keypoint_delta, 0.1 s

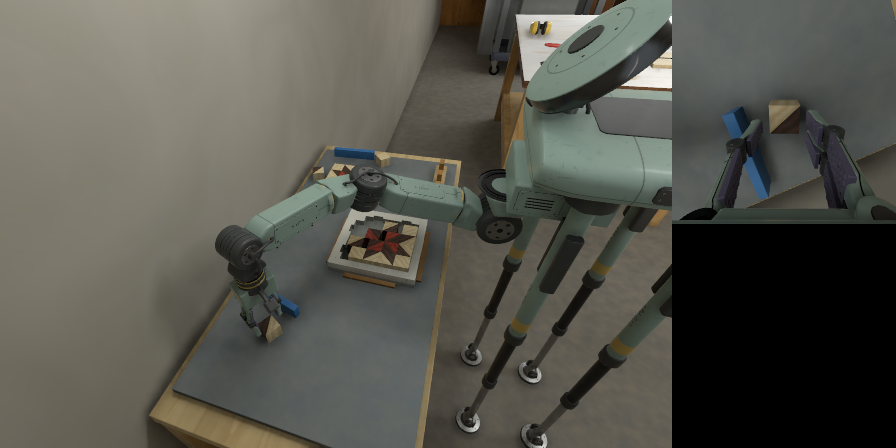R -217 723 466, 0 100 0, -76 0 -65, 54. Base. Camera 1647, -4 68 73, 100 7 0

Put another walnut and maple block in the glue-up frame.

R500504501499501499499501499 B500500500
